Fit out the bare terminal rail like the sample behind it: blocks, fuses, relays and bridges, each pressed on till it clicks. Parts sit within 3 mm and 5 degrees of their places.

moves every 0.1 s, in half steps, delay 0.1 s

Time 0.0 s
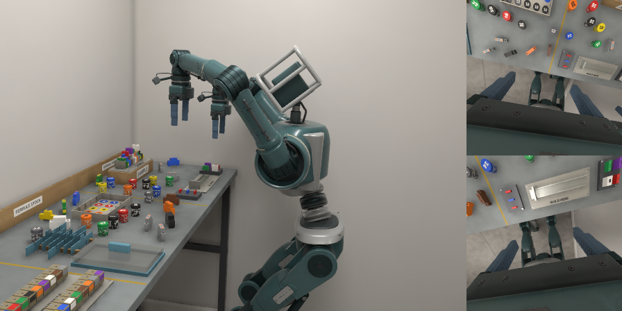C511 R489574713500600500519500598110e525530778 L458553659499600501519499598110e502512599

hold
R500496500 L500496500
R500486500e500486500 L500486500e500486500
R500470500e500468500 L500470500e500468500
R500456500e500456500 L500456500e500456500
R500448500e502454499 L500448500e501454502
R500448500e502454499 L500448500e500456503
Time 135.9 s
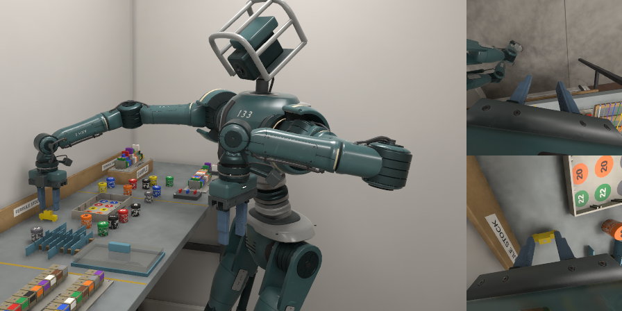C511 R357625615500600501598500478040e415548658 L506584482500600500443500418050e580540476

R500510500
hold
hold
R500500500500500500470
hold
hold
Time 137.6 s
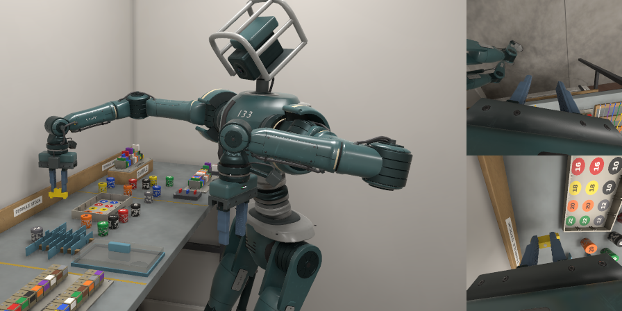C511 R363610627499600500600501510022e418541673 L506584482500600500443500418050e580540476

R558502603500418500500
R547502584502432499500
R533500557500452500500
R517500527500476500500
hold
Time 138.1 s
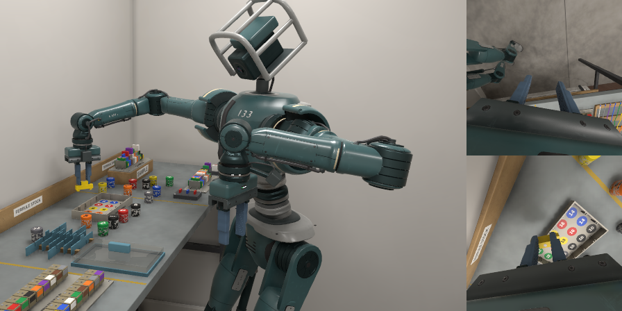C511 R375610648499600499578501563022e431541695 L506584482500600500443500418050e580540476

hold
hold
hold
hold
B499500494
B499499485
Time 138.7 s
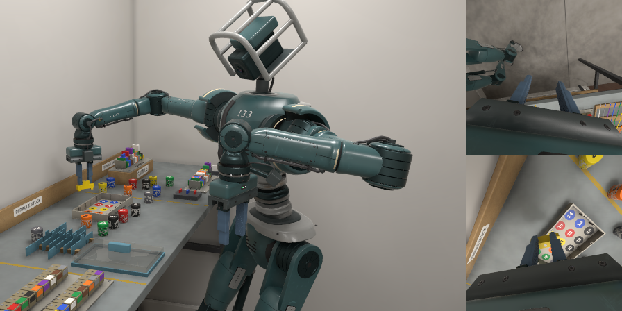C511 R376610649500600500577501563022e432541697 L505584482500600500443500418050e580540476

B498498474
B497498463
B495497452
B494497443
B494496436
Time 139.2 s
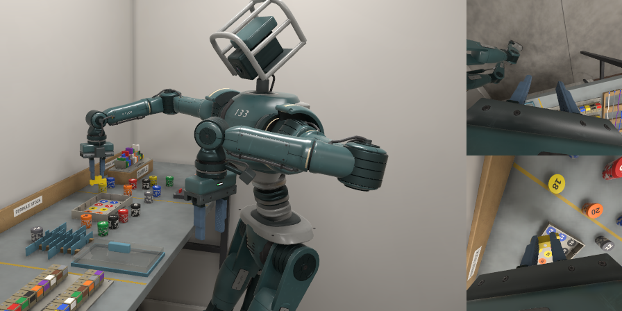C511 R383610669499600500584501554022e443541708 L492584488500600500434500425050e567540473

B494496429
B493496424
B492496420
B492496418
B493496416
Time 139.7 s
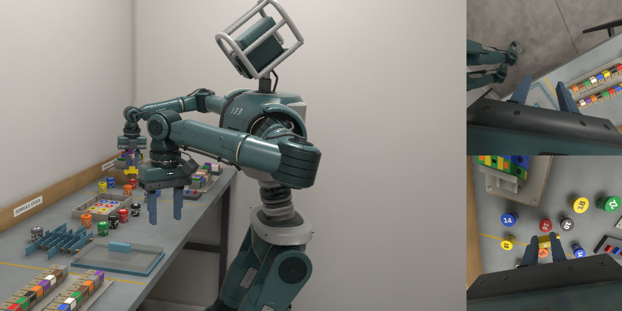C511 R408610709499600500596501529022e475541730 L465584506500600500416500446050e535539472

B493496417
R500500500 B493495420
B493495423
B493496430
B494497436
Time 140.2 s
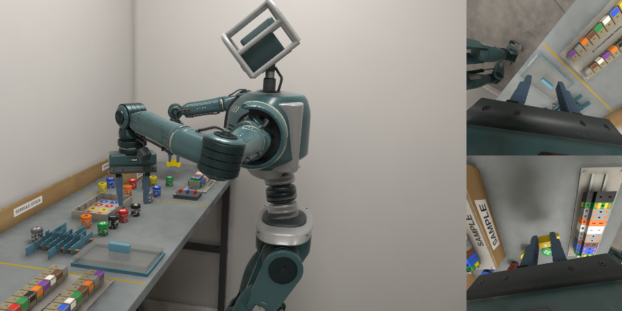C511 R446610744499600500600501501022e517541745 L442584533500600500404500472050e499539480

B495497443
B496497453
B496498463
B497499474
B499499484
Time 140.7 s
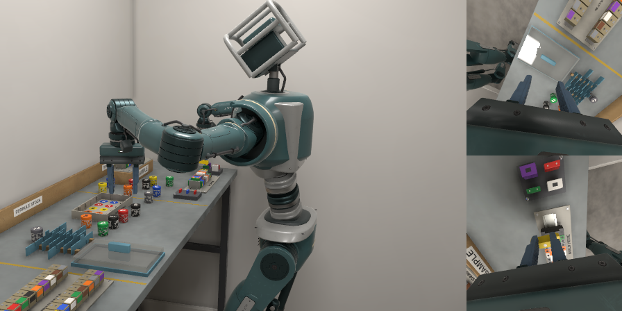C511 R475610759499600500598501482022e548541747 L432584552500600500400500490050e476539492

hold
hold
hold
hold
hold
